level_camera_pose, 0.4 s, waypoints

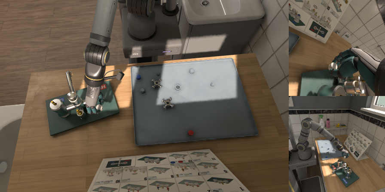R -195 646 252, 0 100 0, -42 0 -91, 16, tips 13 25 104, 20 54 105, 5 53 105. Base. Camera 1600, -3 91 41, 100 3 0
R451662313500600500458500409016t500500500i500500500m500500500 B500500500

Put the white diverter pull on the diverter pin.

R430659312500600500452499412001t502515495i499492498m500493497
